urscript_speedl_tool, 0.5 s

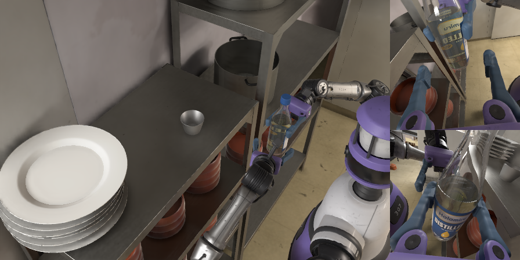R 273 944 961, -67 17 -72, -73 0 68, 65. L 247 975 895, 37 34 87, 92 0 -39, 100. Camera 2258, 0 71 71, 100 0 0

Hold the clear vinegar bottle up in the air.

speedl(in_tool([0.000, 0.000, 0.000, 0.00, 0.00, 0.00]), a=5) # right
rq_move(115) # right
speedl(in_tool([0.001, 0.001, 0.147, 0.00, 0.00, 0.00]), a=5) # left
rq_move(0) # left
